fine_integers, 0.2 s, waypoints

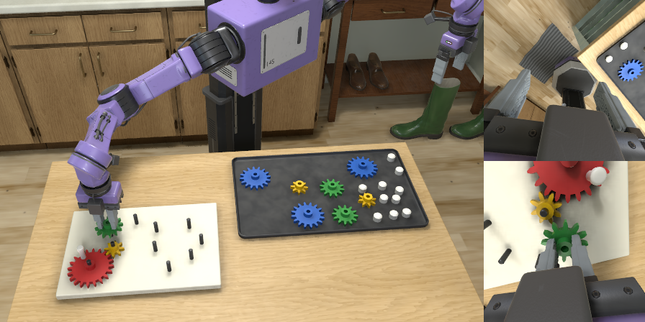R 256 -723 944, 0 0 -100, -69 -72 0, 22. L 556 211 1125, 0 0 -100, 0 -100 0, 94. Base. Camera 1094 -1007 1912, -55 48 -68, 66 75 -1
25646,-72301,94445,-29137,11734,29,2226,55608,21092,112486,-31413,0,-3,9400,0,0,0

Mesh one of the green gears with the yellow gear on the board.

25654,-72320,93721,-29126,11739,27,0,55614,21102,112480,-31415,0,-3,9400,1,1,1
